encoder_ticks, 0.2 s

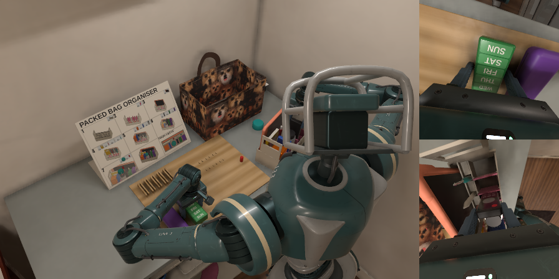R joints 88 74 -95 102 88 -81 -80, 429 -397 156, 3 1 -100, -95 -31 -3, 51. L joints 54 42 -80 109 61 -85 71, 386 157 23, 0 0 -100, -9 100 0, 69. Torso joints 433. Base. Camera -213 490 1102, 58 -40 -72, -56 -83 1
3047,2895,963,3214,3046,1124,1136,51,2665,2524,1137,3285,2737,1082,2855,69,433,0,0,2048

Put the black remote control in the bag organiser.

3048,2896,963,3215,3047,1122,1136,41,2665,2526,1137,3288,2738,1081,2856,69,433,0,0,2048
